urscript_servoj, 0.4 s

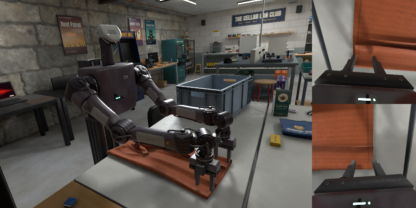R joints 49 -8 -4 45 -27 -94 127, 657 -98 35, 0 0 -100, 100 -3 0, 50. L joints 48 -7 -5 47 -14 -95 111, 661 116 34, 0 0 -100, -100 3 0, 50. Torso joints 650. Base. Camera 901 -694 589, -58 76 -30, 80 59 -8
servoj([0.8564, -0.1339, -0.0700, 0.7804, -0.4721, -1.6427, 2.2190]) # right
rq_move(140) # right
servoj([0.8335, -0.1223, -0.0880, 0.8187, -0.2383, -1.6546, 1.9300]) # left
rq_move(140) # left
set_torso([0.650])
set_base([0.000, 0.000, 0.0000])

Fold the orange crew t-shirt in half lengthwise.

servoj([0.8542, -0.1241, -0.0938, 0.7385, -0.4535, -1.5907, 2.2096]) # right
servoj([0.8361, -0.1186, -0.1004, 0.7674, -0.2261, -1.6018, 1.9237]) # left
